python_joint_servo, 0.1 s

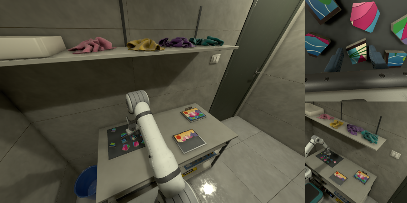R joints -4 53 97 0 30 -12, 619 41 30, 0 0 -100, -28 96 0, 53. Torso joints 484. Base. Camera 6 116 824, 76 -32 -56, -39 -92 0
arm.servo_j([-0.075, 0.924, 1.695, -0.004, 0.520, -0.202])
arm.gripper.move(0.053)
torso.move(0.484)
base.move(0.000, 0.000, 0.000)

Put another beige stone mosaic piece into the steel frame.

arm.servo_j([-0.075, 0.929, 1.693, -0.005, 0.516, -0.201])
